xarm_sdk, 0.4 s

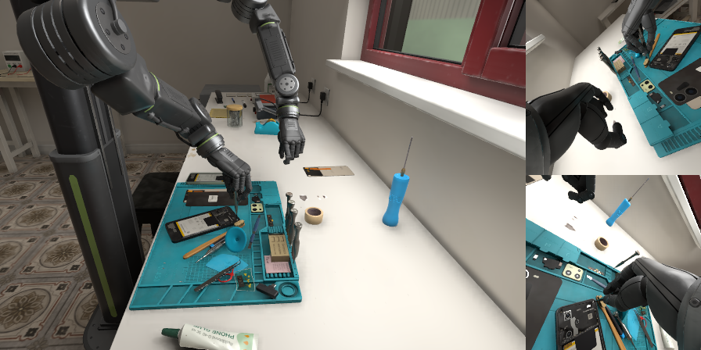R 308 -213 825, 1 -8 -100, 94 -35 3, 1, tips 12 30 105, 19 40 105, 5 47 106, -8 35 52, -18 33 47. L 434 -70 846, -6 0 -100, -13 99 1, 14, tips 14 -21 91, 14 -59 92, 5 -37 63, -8 -33 55, -18 -33 50. Base. Camera 324 -808 1180, 6 89 -45, 100 -6 2
right.set_servo_cartesian([307.5, -212.8, 825.3, 178.0, 3.9, 69.6])
right.set_gripper_position(9)
right.move_thumb(12.3, 29.9, 104.6)
right.move_index(19.0, 39.5, 104.7)
right.move_middle(5.3, 47.2, 105.7)
right.move_ring(-8.3, 34.7, 51.6)
right.move_little(-18.3, 33.3, 46.6)
left.set_servo_cartesian([433.8, -70.1, 845.7, 179.6, -3.2, -172.7])
left.set_gripper_position(152)
left.move_thumb(14.0, -20.6, 90.6)
left.move_index(14.2, -58.5, 91.8)
left.move_middle(5.4, -36.7, 62.5)
left.move_ring(-8.0, -33.4, 55.4)
left.move_little(-18.1, -32.8, 49.7)
base.move(0.0, 0.0, 0.0)

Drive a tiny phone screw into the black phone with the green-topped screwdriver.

right.set_servo_cartesian([307.7, -212.7, 830.8, 178.0, 3.9, 69.7])
right.set_gripper_position(0)
right.move_thumb(12.2, 33.7, 103.6)
right.move_index(18.9, 39.1, 104.7)
right.move_middle(5.6, 44.2, 104.9)
right.move_ring(-8.3, 34.8, 51.6)
right.move_little(-18.1, 33.3, 46.5)
left.set_servo_cartesian([434.1, -70.3, 845.4, 179.7, -3.3, -172.7])
left.set_gripper_position(150)
left.move_thumb(14.0, -20.4, 90.6)
left.move_index(13.6, -57.9, 92.0)
left.move_middle(5.4, -36.7, 62.6)
left.move_ring(-8.1, -33.5, 54.9)
left.move_little(-17.8, -32.3, 49.9)
base.move(0.0, -0.1, 0.0)
